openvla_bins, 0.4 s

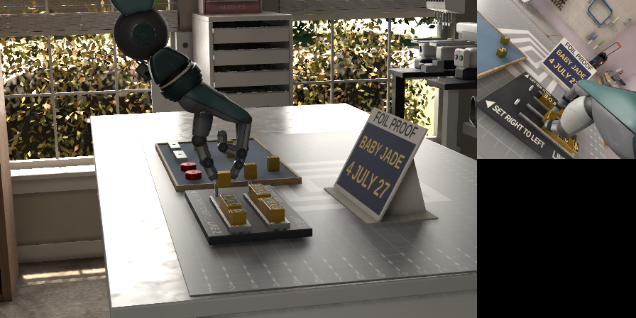R -21 17 1176, 2 98 22, 98 -6 18, 7, tips 15 30 124, 16 60 125, 6 44 63. Base. Camera 348, -2 -98 -22

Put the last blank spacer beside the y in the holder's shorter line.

130 149 132 130 130 128 0 128 128 128 128 128 128 128 128 128 128 128 128
